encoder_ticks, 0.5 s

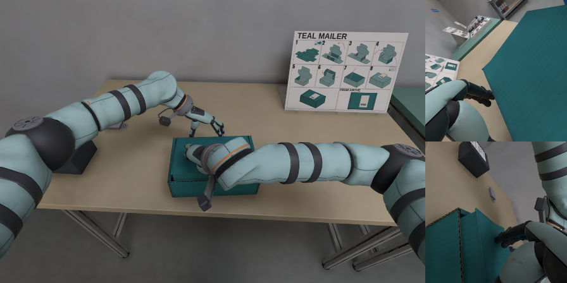R joints 72 34 -67 121 58 -93 77, 445 32 108, 28 -6 -96, 69 71 16, 81, tips 12 -6 104, 19 85 105, 3 90 105. L joints 83 31 -73 53 141 -70 -39, 587 23 73, -6 -8 -99, -8 99 -7, 81, tips 15 11 102, 18 -91 104, 3 -89 105. Torso joints 253. Base. Head 0 40. Camera 139 1 529, 68 0 -73, 0 -100 0
2866,2440,1285,3420,2704,989,2929,81,12,-6,104,19,85,105,3,90,105,2990,2399,1220,2654,3649,1251,1602,81,15,11,102,18,-91,104,3,-89,105,253,0,0,2048,2049,2504

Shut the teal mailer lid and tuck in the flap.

2874,2429,1317,3353,2868,1000,2951,80,13,-11,104,18,76,107,4,90,105,2990,2400,1220,2655,3648,1252,1603,81,14,11,103,18,-90,105,3,-89,105,253,0,0,2048,2048,2504
